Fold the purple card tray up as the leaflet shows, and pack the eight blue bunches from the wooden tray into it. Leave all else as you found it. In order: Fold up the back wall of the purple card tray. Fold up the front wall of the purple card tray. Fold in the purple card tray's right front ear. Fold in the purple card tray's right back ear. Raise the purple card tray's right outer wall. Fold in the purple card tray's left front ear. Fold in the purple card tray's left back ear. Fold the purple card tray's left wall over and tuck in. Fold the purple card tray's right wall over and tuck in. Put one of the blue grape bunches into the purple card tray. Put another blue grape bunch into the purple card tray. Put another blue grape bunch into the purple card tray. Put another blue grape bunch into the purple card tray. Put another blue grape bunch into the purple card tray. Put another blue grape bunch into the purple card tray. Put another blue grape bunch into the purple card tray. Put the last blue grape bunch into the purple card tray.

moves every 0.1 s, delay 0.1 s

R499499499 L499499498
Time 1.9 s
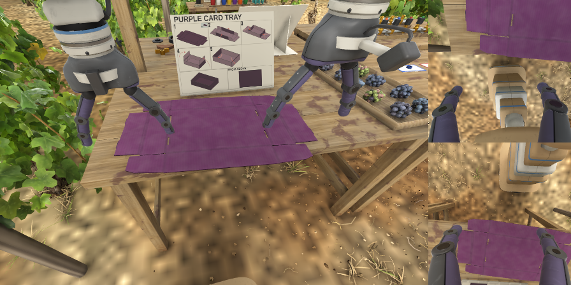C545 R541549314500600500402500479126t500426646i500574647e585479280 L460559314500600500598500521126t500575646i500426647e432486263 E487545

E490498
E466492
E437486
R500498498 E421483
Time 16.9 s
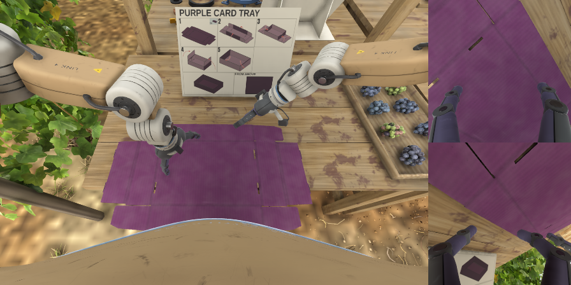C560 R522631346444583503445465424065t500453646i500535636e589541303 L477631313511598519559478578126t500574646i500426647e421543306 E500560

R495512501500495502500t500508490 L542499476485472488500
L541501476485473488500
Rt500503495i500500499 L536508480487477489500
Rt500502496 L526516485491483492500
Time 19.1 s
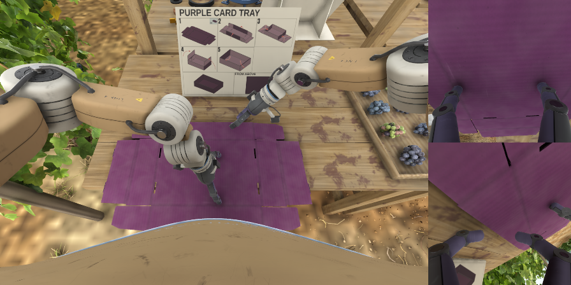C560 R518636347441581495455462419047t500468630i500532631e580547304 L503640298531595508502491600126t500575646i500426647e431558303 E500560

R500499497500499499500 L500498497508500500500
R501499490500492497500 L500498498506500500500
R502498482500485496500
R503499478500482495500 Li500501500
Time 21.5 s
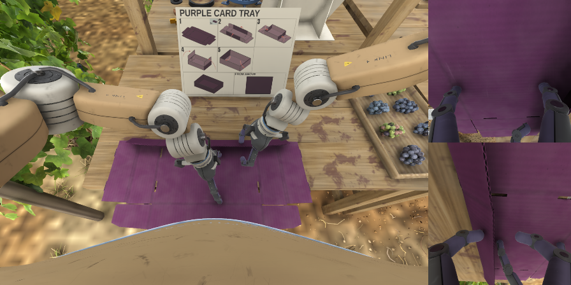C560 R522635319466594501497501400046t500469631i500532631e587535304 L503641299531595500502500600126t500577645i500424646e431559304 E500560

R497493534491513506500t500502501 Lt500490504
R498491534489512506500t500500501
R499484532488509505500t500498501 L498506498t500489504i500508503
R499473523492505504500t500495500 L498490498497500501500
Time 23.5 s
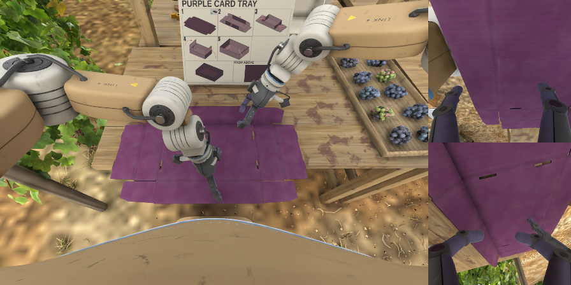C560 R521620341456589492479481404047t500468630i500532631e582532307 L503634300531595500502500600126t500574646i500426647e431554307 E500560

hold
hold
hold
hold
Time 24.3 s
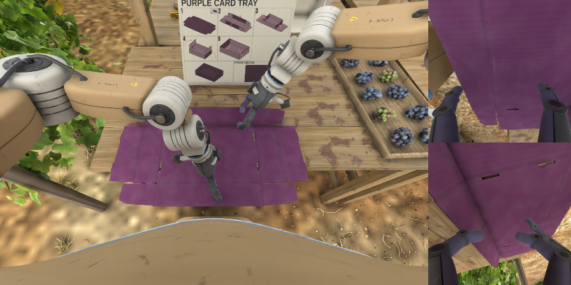C560 R521621337456590493479482404047t500468630i500532631e586532304 L503634301531595499502500600126t500574646i500426647e431554304 E500560

R505519432518499501500e536514487 L503500553
R505519427518499501500 L503504549
R504519426518499501500 L502509542
R503514442514500501500 L500509523
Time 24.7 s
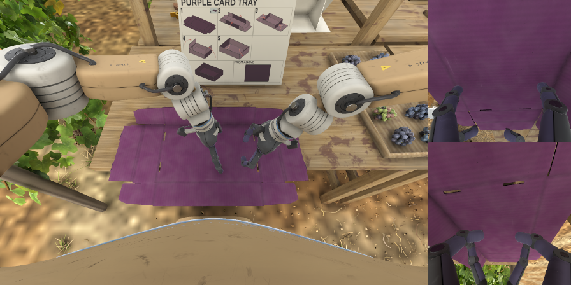C560 R522629311455588515480506402048t500468630i500532631e601537298 L505635322530595498502501600126t500574646i500426647e436551305 E500560

R502510458511500501500 L499509507
R501509465509499501500 L499509500
R500509466509500501500 L499509499
R500514470508500501500 L499508498
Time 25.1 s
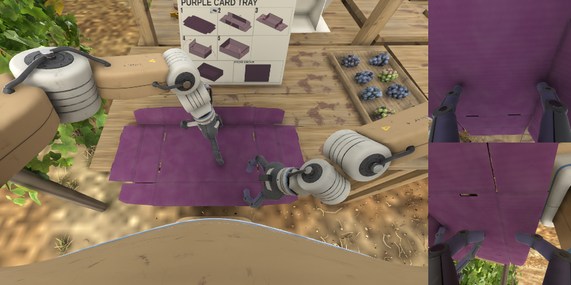C560 R523634291454584530481523405048t500468630i500532631e606554293 L505639329531595499502501600126t500574646i500426647e440552304 E500560

R502524475506500500500e522560439 L498509498
R504525485505500500500e511542451 L498511498500499500500
R503514495
Li500502501
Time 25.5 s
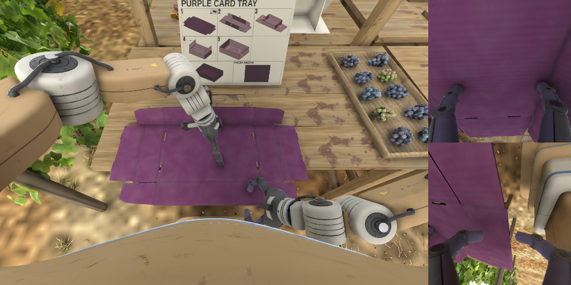C560 R524645280454581536481531407048t500468630i500532631e614579271 L505641330532595500501500600126t500575646i500424646e440554305 E500560

hold
Li500503501
R499499500501500500500
R499499501 Li500504502
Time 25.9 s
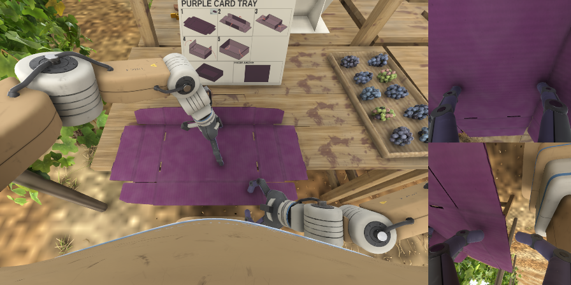C560 R525645281454580537480532407048t500468630i500532631e614579271 L506641330532595500501499600126t500574646i500424646e440554305 E500560

R498502509 Li500505502
R497504517
R496496518495497501500e494469535 Li500506503
R496486515490494501500t500499500e491452546
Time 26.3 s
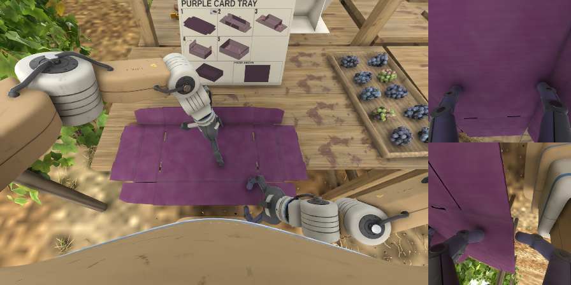C560 R524646286453580537481532407047t500468629i500532631e613573278 L506641330532595500501499600126t500575646i500424645e440554305 E500560

R497480516484491498500e482441551 Li500506503
R498476518478488494500i500497499e472435548 Lt500499500i500507503
R500474525478490489500i500494498
R501477531485495487500i500490497 Li500508503
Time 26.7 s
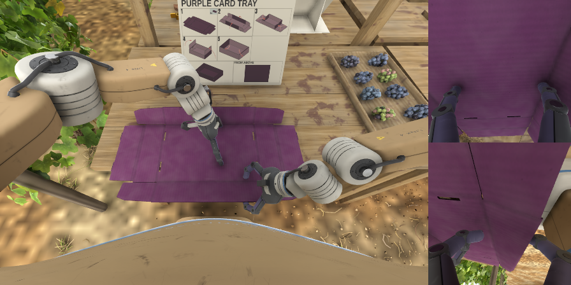C560 R522640291451586515493513401055t500467630i500539632e607556292 L505641330532595500501500600126t500576646i500424646e440553305 E500560

R500485534493498489500i500487496 Lt500497501
R500495536498499492500i500485496 Lt500496502i500508503
R500503534500500495500t500500501i500483496 Lt500495502
R500509528i500483496 Lt500494503
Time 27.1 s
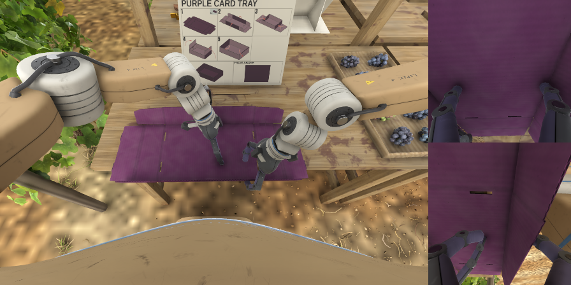C560 R523634303464593500499500400056t500467630i500540631e596542301 L506641330532595499501501600126t500578644i500425646e441554305 E500560

R500510519i500485497 Lt500493503
R500506510i500486497 Lt500492503i500508503
R500498498i500486498 Lt500492503
R500490483t500500499 Lt500491503
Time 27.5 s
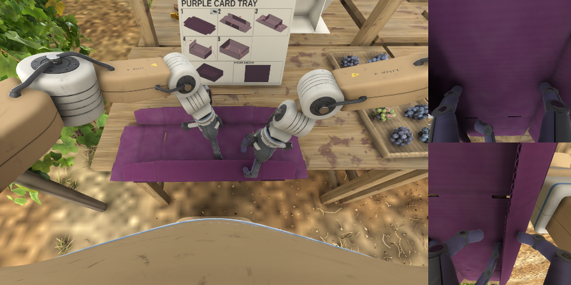C560 R523637311466594499499499400050t500467631i500534630e593543302 L506641330532595499501501600126t500578645i500425646e441554305 E500560

R500489470501500502500e510496497
R500497464503500507500e518508491 Lt500491504
R508505465503500507500i500497499 Lt500490504i500510504
R524510475500499501500i500501500
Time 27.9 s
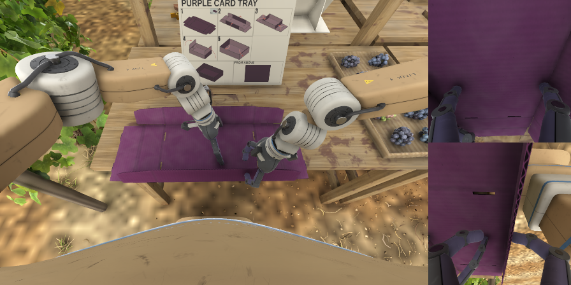C560 R523635300462592502498502400039t500467630i500523628e598543300 L506641330532595499501500600126t500577645i500424646e441553304 E500560

R538510486497496494500i500507502 Lt500490504
R548507495494494488500i500509502 Lt500489504i500511504
R549504500493493486500i500508502
R545503500493493486500e501484501 Lt500488504i500512504
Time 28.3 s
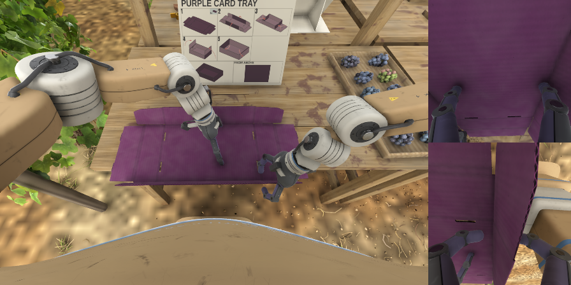C560 R541639293470595496504497400045t500467630i500529630e608542294 L506641330532595500501500600126t500577645i500424646e440553304 E500560

R534502500495495489500
R517500500
R504499500499499498500 Lt500487504i500513504
hold
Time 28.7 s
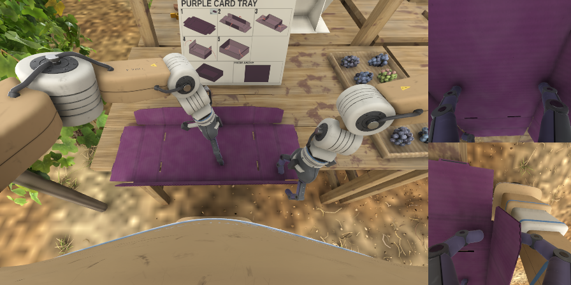C560 R553641293482598489509490401048t500467630i500532631e609539294 L506641330532595500500500600126t500576645i500424646e440554304 E500560

Li500514505
Lt500486505
Li500515505
R498499499
Lt500485505i500516505
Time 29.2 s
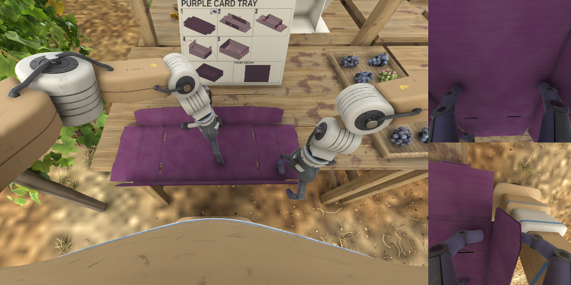C560 R553640293482598488510490401048t500467630i500532631e608539294 L506641330532595500500500600126t500576645i500424646e440554304 E500560

hold
Li500517505
Lt500484505i500517506
R499499501
R500494513501497500500 Lt500483505i500518506
R500487527502494500500
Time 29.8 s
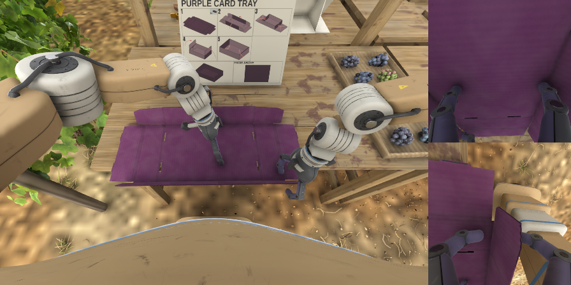C560 R553640294482598488510490401048t500467630i500532631e608538295 L506641330532595500500500600126t500576645i500424646e440554304 E500560

R493483534503490501500 Lt500483505i500519506
R484482535503487501500 Lt500483505
R475483531505486501500 Li500520506
R468485524507486501500
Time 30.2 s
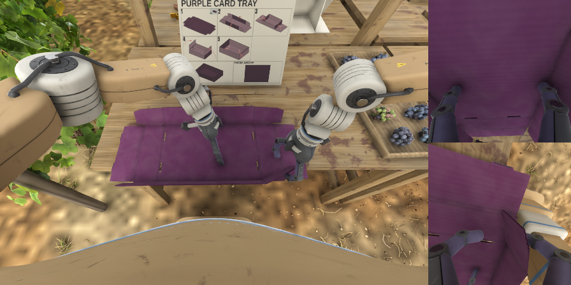C560 R550635307483598489524493403049t500467630i500533631e603534298 L506641330532595500500500600126t500576646i500424646e440554304 E500560

R462487517508486501500e468490513 Lt500482505i500521506
R458491509508487501500i500498499e466493512
R457496500507487501500e466499510 Li500522506
R458500492505487501500e466503508
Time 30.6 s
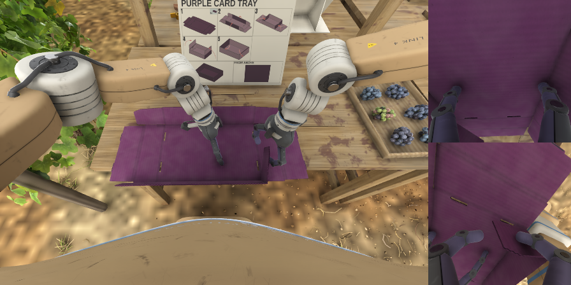C560 R535630315483598496543504410049t500467630i500533631e590530303 L506641330532595500500500600126t500576646i500424646e440554304 E500560

R465502487503490501500e471503506 Lt500482505
R473504486502493500500 Li500523507
R485503490i500499500
R495499495 Lt500481506
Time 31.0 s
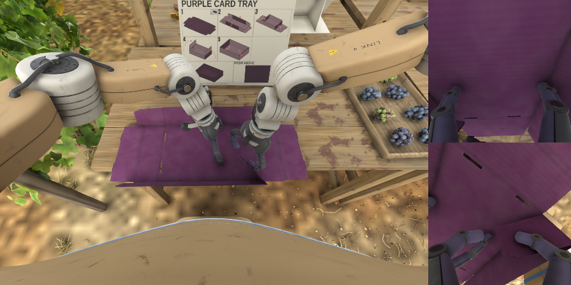C560 R521631311483599498557508418048t500467630i500532630e577532306 L506641330532595500500500600126t500575646i500424646e441554304 E500560

R500483499 Li500524507
R502468502500501501500i500500501
R510466515499509501500
R521472531499518501500 Lt500482505i500525507
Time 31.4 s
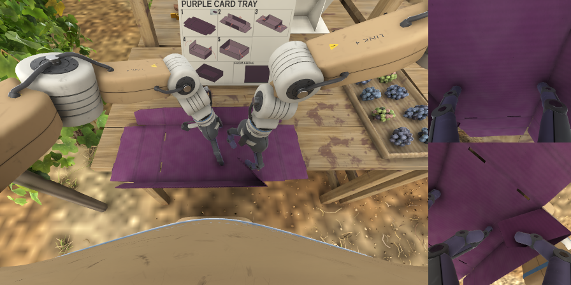C560 R520625310482598499557509418047t500467630i500531630e578528305 L506641330532595500500500600126t500575646i500424646e441554304 E500560

R530485544499526501500
R535498552498531501500 Li500525507
R538504556498533502500 Li500526507
R538505555499532501500
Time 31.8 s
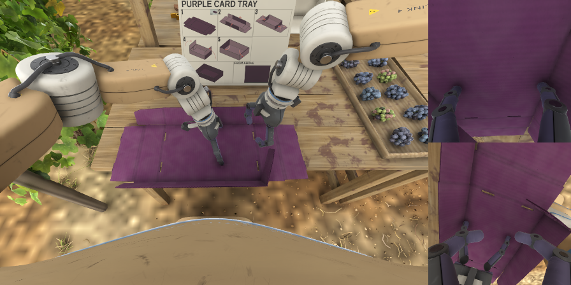C560 R531618328481598503524508403048t500467630i500531631e587525303 L506641330532595500500500600126t500575646i500424646e440554304 E500560

R538505555500533501500 Lt500483505
R535508552500531501500 Li500527507
R527522540500524501500
R515537521500514500500
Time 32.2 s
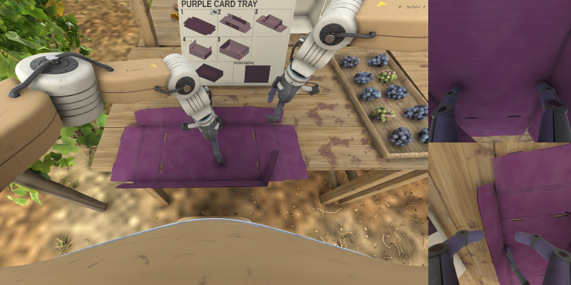C560 R548621352481598510477505403048t500467630i500531631e589531303 L506641330532595500500500600126t500575646i500424646e440554304 E500560

R506541502 Lt500484504i500528506
R500537487501502499500
R497518474500507500500e517509495
R493497465499513501500e526495493 Li500528507
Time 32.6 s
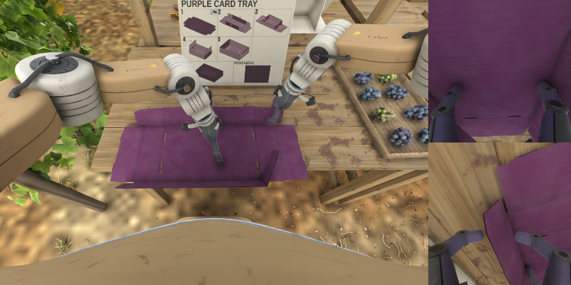C560 R552637355483598511464504407048t500467630i500531631e586542304 L506641330532595500500500600126t500575646i500425646e440554304 E500560

R487485465499517502500e522491494 Li500528507
R479483468498521503500 Lt500483505
R471485473496523504500t500501500i500501500 Li500529507
R465488478495524504500
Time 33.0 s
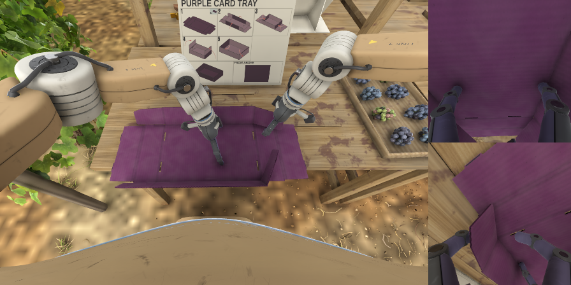C560 R545633340483597514438501421048t500467630i500531631e595539301 L506641330532595500501500600126t500575646i500425646e440554304 E500560

R462491487495523503500
R459494494496523503500
R459497502496522503500 Lt500483506i500529508
R462500508496520503500
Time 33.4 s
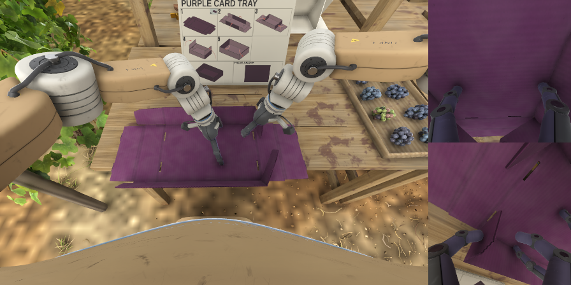C560 R529630336483597514416493447049t500467630i500532631e583542305 L506641330532595500501500600126t500575646i500425646e440554304 E500560

R467502512497516503500t500502500
R476502512499510502500 Li500529507
R487501507 Lt500483505
R496498502500501500500
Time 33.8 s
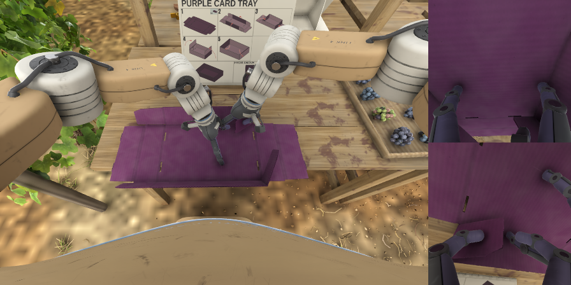C560 R517631341483598514407488465047t500468630i500532631e572544306 L506641330532595500501500600126t500575646i500426647e441553304 E500560

R499483500
R501465499
R509456495499501501500t500499500
R519457490496502503500e527470499 Li500529506
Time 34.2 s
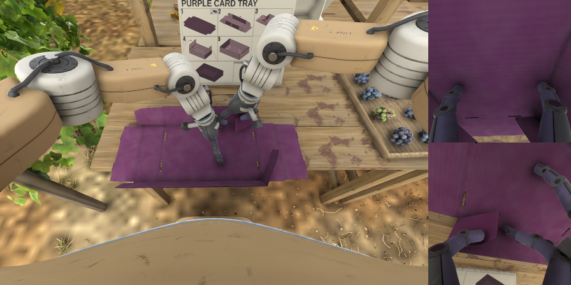C560 R517624341483597514407488466047t500468630i500532631e573540306 L506641330532595500501500600126t500575646i500426647e441553304 E500560

R537473480492505505500e546478494 Lt500484505
R555492469488507507500e565495486
R564503464487508508500e572507476 Li500529506
R565505463486509509500
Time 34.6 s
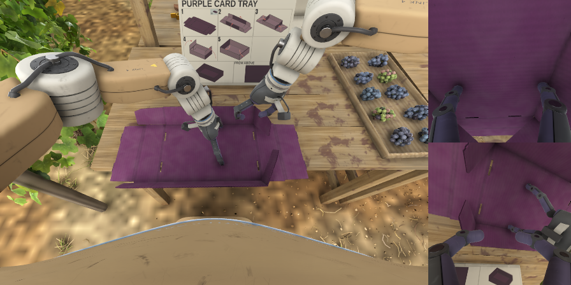C560 R531613333476597506406479474048t500468630i500532631e592532303 L506641330532595500501500600126t500575646i500426647e441554304 E500560

R565506462486509509500 Lt500484504
R561508463487508508500
R551519465489506507500
R540532467491504505500 Lt500484505
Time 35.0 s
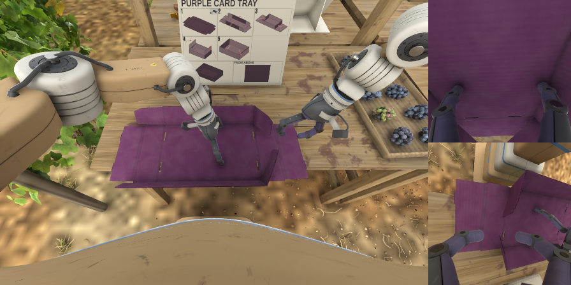C560 R558615317464593492407463492048t500468630i500532631e620536286 L505641330532595499501500600126t500576646i500426647e440553304 E500560

R525542473494503503500
R515548477
R507546481
R504539484
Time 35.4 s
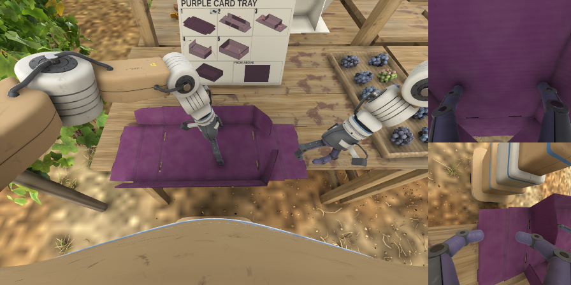C560 R570632305458589486410457500048t500468630i500532631e627545275 L505641330532595499501501600126t500576646i500426647e440553305 E500560

R502524490
hold
R499499499
Lt500483505
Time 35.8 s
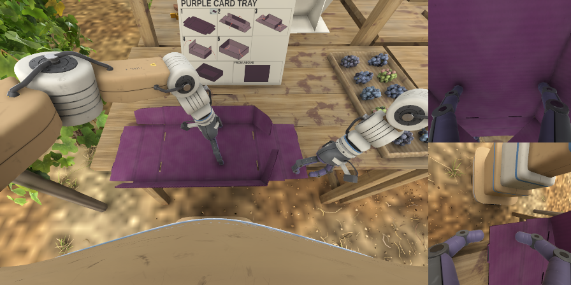C560 R571644301458590486410457500048t500468630i500532631e627550274 L505641330532595499501500600126t500576646i500426647e440553305 E500560

R498499500
R493504499 Li500528506
R485508499 Lt500483506
R479502499
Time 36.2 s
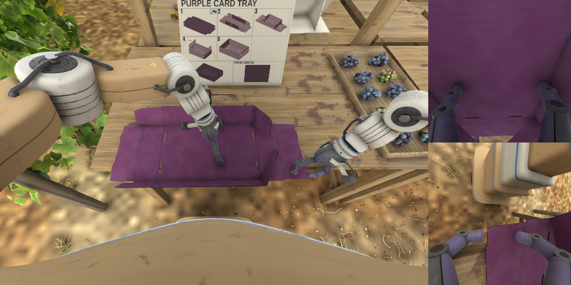C560 R569645301458590486409457500048t500468630i500532631e627551274 L505641330532595499501500600126t500575646i500426647e440553305 E500560

R477492499500499500500
R481477498501497500500
R486464498502495501500 Lt500484505i500528507
R486460497504493502500
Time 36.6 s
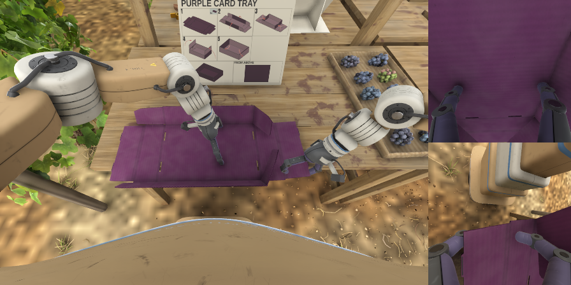C560 R561639300458590486410457497049t500467630i500532631e625551278 L506641330532595500501500600126t500575646i500426647e440553305 E500560

R481461496505489503500e501481504
R476465495507484506500
R473467493510479509500t500502499 Lt500485504
R473473492513476510500
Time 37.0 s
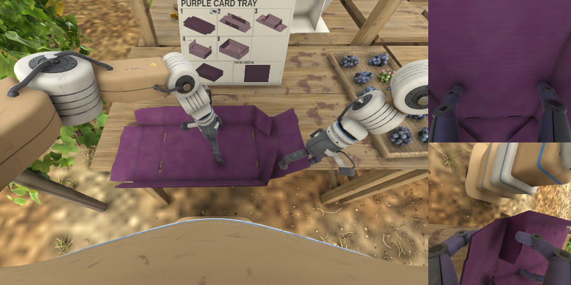C560 R553624299455588486415453475050t500466631i500532631e625544279 L505641330532595500501500600126t500575646i500426647e440553305 E500560

R473479491514474511500t500503499
R474485492515473511500 Li500528506
R476491493515474510500
R476499493515475509500 Lt500486505
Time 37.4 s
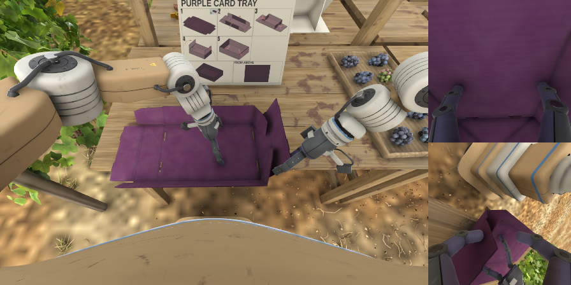C560 R541615296447583486444453432048t500467630i500532631e624543280 L505641330532595499501500600126t500575646i500426647e440553305 E500560

R476506495515477508500
R477514497513481506500
R479519499510485504500 Li500527506
R483518500508488503500t500499502
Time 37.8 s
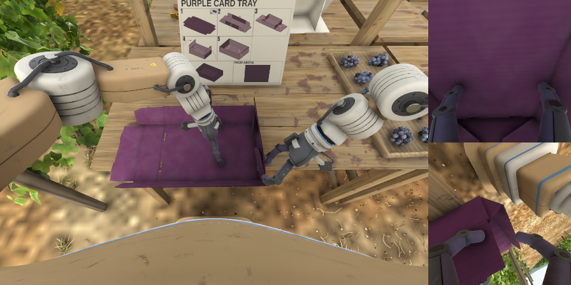C560 R532619295443581486469463413046t500470629i500532631e621547284 L505641330532595499501500600126t500576646i500427647e440553305 E500560

R486515499507491502500 Li500526506
R490510499504495501500t500496504 Lt500486504
R496504499t500495504
R506494498495506498500
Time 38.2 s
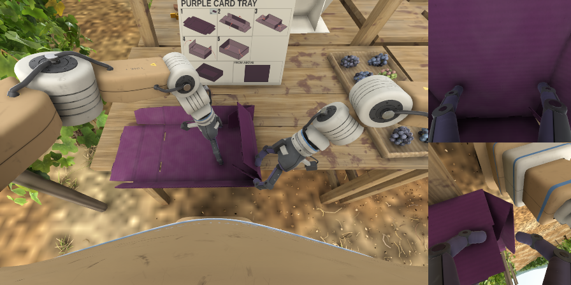C560 R528624295443581487480470407044t500472628i500532631e616551287 L505641330532595499501501600126t500576646i500427647e440553305 E500560

R516483498490513497500e513484492
R523480500486520495500e516481489
R527483503483525492500
R527489504482527491500 Li500526506
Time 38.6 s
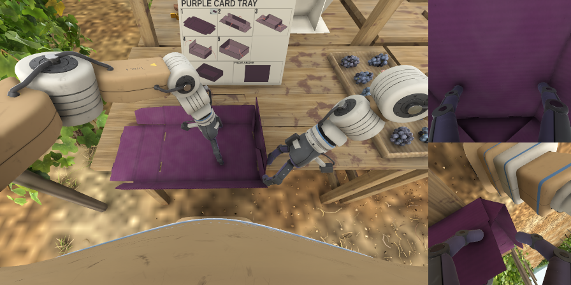C560 R536618295444582487458459419049t500466631i500532631e621546283 L506641330532595499501500600126t500575646i500427647e440553305 E500560

R526495505482527491500 Li500525506
R526505507482528490500
R526512508483528489500
R528510506487524490500t500501499
